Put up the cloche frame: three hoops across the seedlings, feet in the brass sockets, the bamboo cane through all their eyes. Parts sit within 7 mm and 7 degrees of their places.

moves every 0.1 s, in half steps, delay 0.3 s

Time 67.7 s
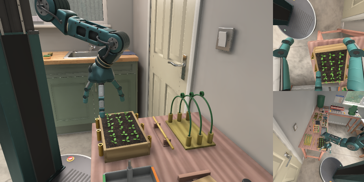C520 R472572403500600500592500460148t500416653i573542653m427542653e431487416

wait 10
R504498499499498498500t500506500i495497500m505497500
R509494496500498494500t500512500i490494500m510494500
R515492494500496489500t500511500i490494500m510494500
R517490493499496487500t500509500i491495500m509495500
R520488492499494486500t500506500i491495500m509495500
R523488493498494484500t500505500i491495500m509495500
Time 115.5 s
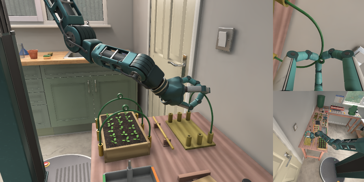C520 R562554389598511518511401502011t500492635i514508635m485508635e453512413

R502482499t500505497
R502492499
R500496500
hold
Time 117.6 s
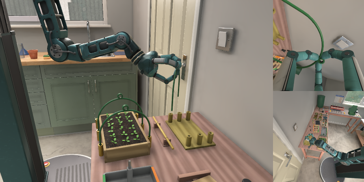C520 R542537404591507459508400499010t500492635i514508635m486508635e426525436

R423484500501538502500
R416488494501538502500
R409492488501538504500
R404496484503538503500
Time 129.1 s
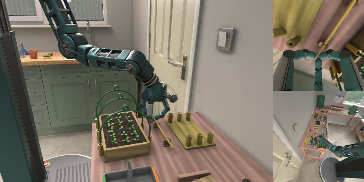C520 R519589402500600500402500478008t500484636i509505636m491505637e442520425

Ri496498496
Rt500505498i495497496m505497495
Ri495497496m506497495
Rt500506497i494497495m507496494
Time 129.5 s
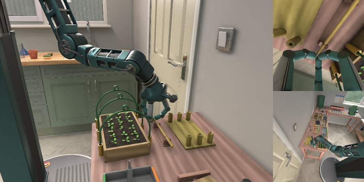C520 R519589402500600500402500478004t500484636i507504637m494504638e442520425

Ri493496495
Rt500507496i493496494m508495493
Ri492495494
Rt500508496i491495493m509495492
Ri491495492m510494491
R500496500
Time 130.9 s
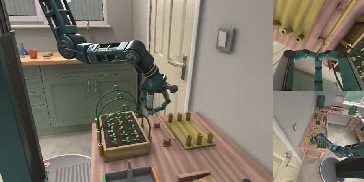C520 R519580402500600500402500478003t500485636i506504637m494503637e441521425

hold
hold
R495480504501500497500
R487460511502498493500
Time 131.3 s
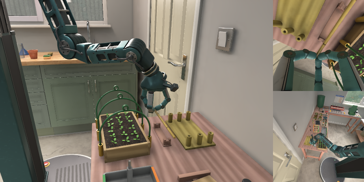C520 R519579402500600500402500478002t500485636i506504637m494503637e441521425

R476442522504496488500
R467432530504492483500
R456422537506490478500
R448420542508488476500
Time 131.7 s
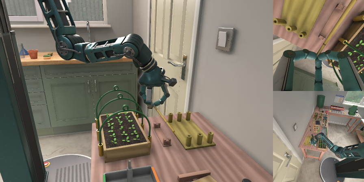C520 R517573403503600501403503477002t500485636i506504636m494503637e439521426

R443422546509488473500
R438424546512486470500
R434432541514484469500
R430442536514484469500
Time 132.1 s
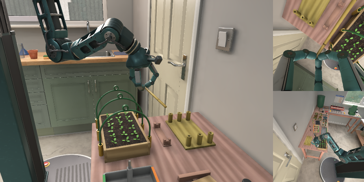C520 R509557412520598506407521471002t500485636i506504636m494503637e427525431

R427456533515486468500
R427468533515488468500
R430482534517492467500
R431496538517496467500
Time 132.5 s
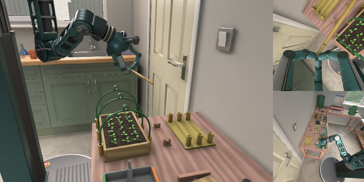C520 R495543420540590517417544464002t500485636i506504636m494503637e411526439

R437514548517504467500
R445528558515510468500
R458542568514514471500
R468552571513518473500
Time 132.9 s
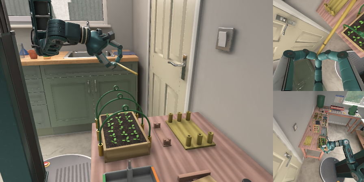C520 R481540428559575529432566467002t500485636i506504636m494503637e400523456

R477554567508518477500
R484550553506516483500
R492538529505512490500
R498526505502506493500
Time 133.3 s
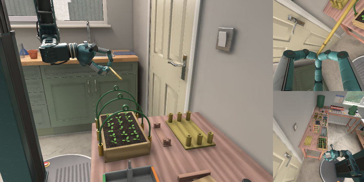C520 R473548442577558528445582482002t500485636i506504636m494503637e396513480

R501514497501502497500
R503508497
R502504499500500500500
hold
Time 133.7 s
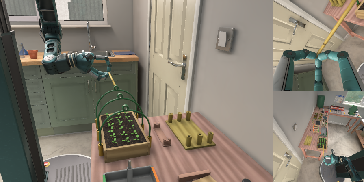C520 R472555447583550523451586488002t500485636i506504636m494503637e397509487

hold
hold
R500500494497500499500
R502500488
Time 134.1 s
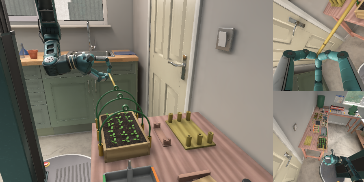C520 R472556447583550523451586488002t500485636i506504636m494503637e396509485

R505500485
R504500483
R503500481
R504500483
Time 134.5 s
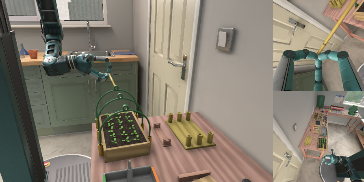C520 R472556446584550523452587487002t500485636i506504636m494503637e398510486

R504500488
R502500493
hold
hold
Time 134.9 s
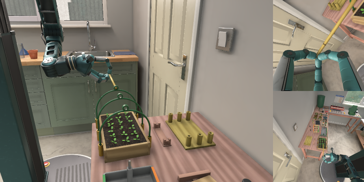C520 R473556442584550523452587487002t500485636i506504636m494503637e400512483

hold
R505500481
R511500461
R516500447498500501500
R516500442
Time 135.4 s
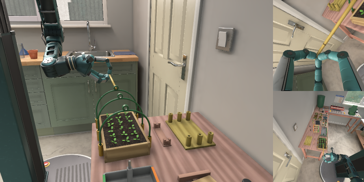C520 R473556442584550523452587487002t500485636i506504636m494503637e400512483

R514500447
R512500459
R508500471
R505500481
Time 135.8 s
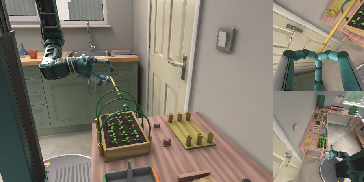C520 R476556432583551522451586486002t500485636i506504636m495503637e402517475

R504500483
R504500483
R504500488
R502500493
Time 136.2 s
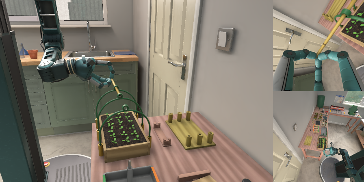C520 R478556425583550522451586487002t500485636i506504636m495503637e404520469

hold
hold
hold
R502498495498502507500
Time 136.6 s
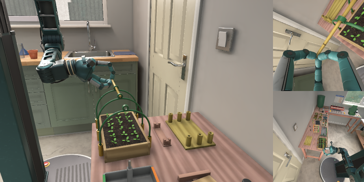C520 R479556422583551522451586486002t500485636i506504636m495503637e405521467

R503498486496500517500
R505498479493500526500
R507496474492500533500
R506496472491500538500
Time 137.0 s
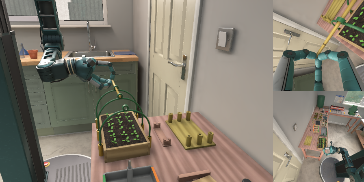C520 R479556422582553521448584486002t500485636i506504636m495503637e405521467

R508496471489500539500
R508496471489500539500
R508496471489500537500
R508496471491502536500
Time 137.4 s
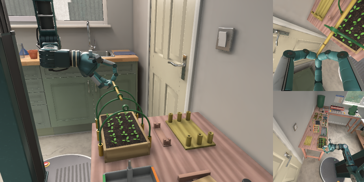C520 R479556416566573518429568481002t500485636i506504636m495503637e402522463

R508496476492502533500
R505496481493500526500
R504498488494500517500
R502500493495500510500
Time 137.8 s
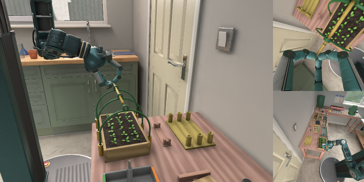C520 R481556410544589512414546478002t500485636i506504636m495503637e402524454

R500500496498500505500
hold
hold
hold
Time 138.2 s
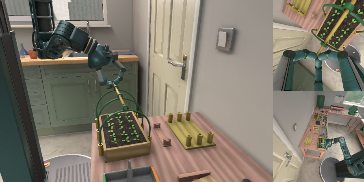C520 R481556407533594509409534476002t500485636i506504636m495503637e405525447

R500500496
R503500490
R505500485
R505500481
R506500478
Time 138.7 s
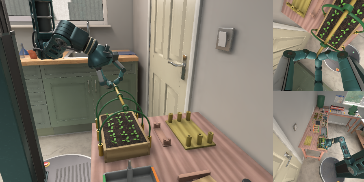C520 R481556407533594509409534476002t500485636i506504636m495503637e406525447

R505500479
R505502481
R504502483
R504500488
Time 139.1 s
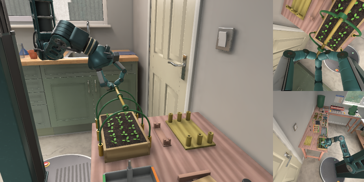C520 R482556403533594509409534476002t500485636i506504636m495503637e408526444

hold
R501500497
hold
hold
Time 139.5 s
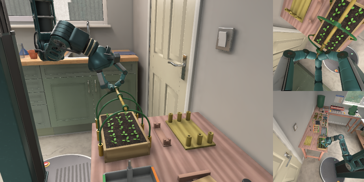C520 R483556400533594509409534476002t500485636i506504636m495503637e410526442

hold
Rt500510494i489493489m512493488
Rt500499499i502501496m498501496
Rt500486503i517510501m483510501
Rt500482504i521512502m477513502
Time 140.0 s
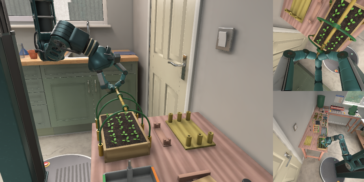C520 R483556399533594509409534476002t500485636i506504636m495503637e410526441

Rt500483502i520511503m478512502
Rt500492500i513508502m488507501
Rt500498499i511506502m496502500
Ri508505503
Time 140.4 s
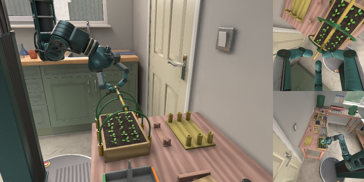C520 R483556400533594509409534476034t500471639i519511636m478512638e410526441

Ri508504503
hold
R497492503i499499500
R490476506i496498499
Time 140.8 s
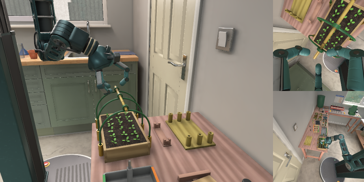C520 R483556399533594508409534476051t500466638i530517637m471517638e410526441

R481456512
R471438520
R468436523
R472446522
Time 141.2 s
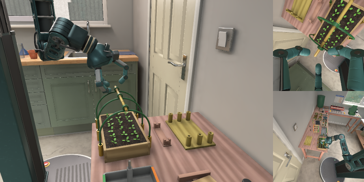C520 R482553400533594509409534476051t500467638i531518638m471517638e410526442

R482464516
hold
hold
R500500500
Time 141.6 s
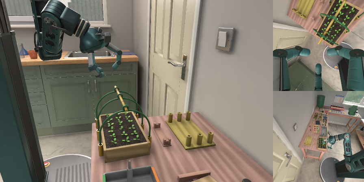C520 R476541405533594508409534476050t500467638i530517638m471517638e410526443

hold
hold
hold
hold
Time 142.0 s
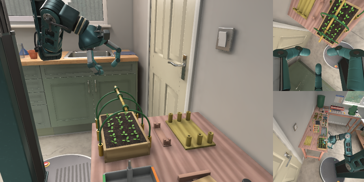C520 R475539405533594509409534476050t500467638i530517638m471517638e410526443

hold
hold
hold
hold
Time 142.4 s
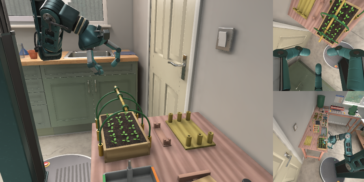C520 R475539405533594509409534476050t500467638i530517638m471517638e410526443

hold
hold
hold
hold
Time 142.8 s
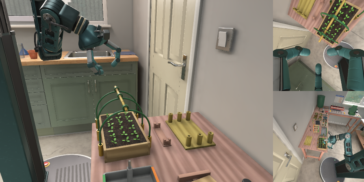C520 R475539405533594509409534476050t500467638i530517638m471517638e410526443

done
